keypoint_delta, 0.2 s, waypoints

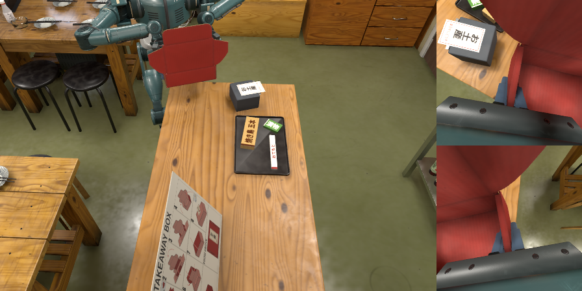R -242 948 1196, 13 87 -47, -96 0 -26, 9. L -30 946 1257, 13 87 -48, -97 0 -26, 9. Base. Camera 1940, 0 77 64, 100 0 0

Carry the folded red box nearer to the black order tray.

R499500500495500497504499500 L501499501502500502494501499 B503516496
